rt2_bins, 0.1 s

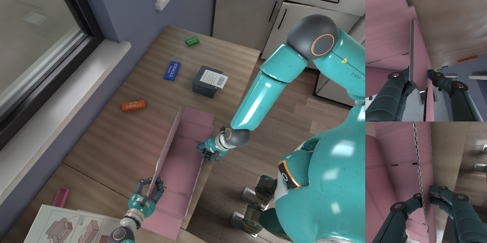R 420 66 49, 37 14 -92, -91 -15 -39, 0, tips 0 -1 145, 12 13 146, -12 13 142. L 522 254 54, 18 -84 -52, 97 5 25, 0, tips 0 9 144, 12 -6 146, -12 -3 145. Base. Camera 326 319 824, 28 -38 -88, -85 -52 -4

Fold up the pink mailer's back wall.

0 128 128 128 130 119 129 255 128 128 128 128 128 128 128 128 128 124 127 126 132 113 120 255 128 128 128 128 128 128 128 128 128 128 128 128
